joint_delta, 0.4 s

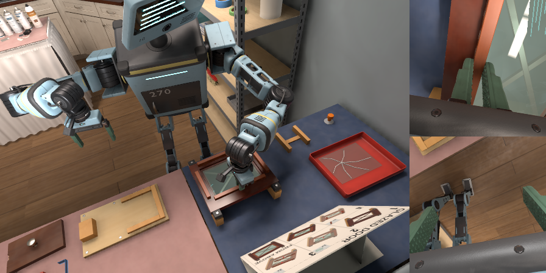R joints 126 68 -79 130 108 -104 64, 358 -297 278, 1 0 -100, 0 -100 0, 110. L joints 93 32 -71 86 72 -97 -27, 557 192 88, 0 0 -100, -97 -23 0, 13. Torso joints 432. Base. Camera 1036 61 904, -68 4 -73, 18 98 -11

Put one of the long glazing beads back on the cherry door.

R499498499496499500498500 L490496496489493514493487 B500500500
